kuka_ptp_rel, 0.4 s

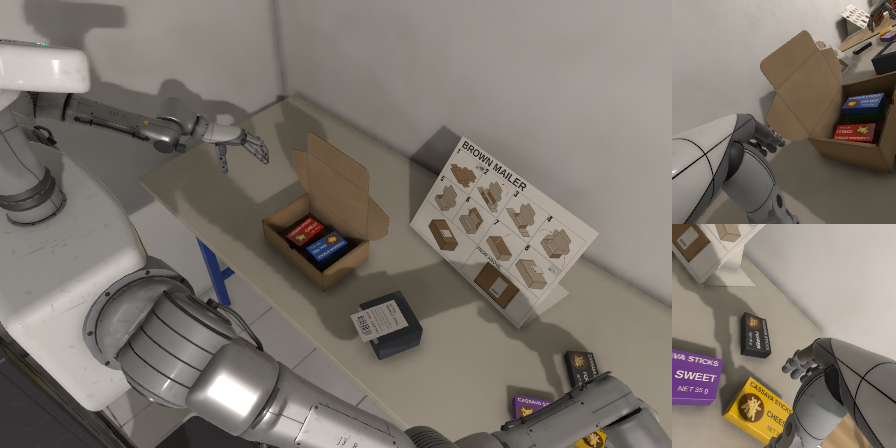R joints 24 49 0 52 58 -52 -31, 633 -705 919, 1 -10 -100, 100 7 0, 93, tips 10 -2 134, 25 107 136, 6 108 135, -11 108 131. L joints 21 81 -52 116 53 -14 17, 569 362 1023, 20 -16 -97, -77 59 -26, 104, tips 9 10 133, 25 -112 135, 6 -113 136, -12 -113 132. Torso joints 901. Base. Camera 27 -559 1890, 47 49 -73, 70 -71 -1

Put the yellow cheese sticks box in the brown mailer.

R: PTP_REL {A1 1.37, A2 -1.90, A3 -1.56, A4 -4.90, A5 -0.28, A6 3.94, A7 -3.81}
R: GRIP(79.5)
R: SET_thumb({thumb_x 1.0, thumb_y 6.3, thumb_z 0.1})
R: SET_index({index_x 0.2, index_y -6.7, index_z 0.1})
R: SET_middle({middle_x 0.0, middle_y -6.5, middle_z 0.0})
R: SET_ring({ring_x 0.1, ring_y -8.4, ring_z -0.1})
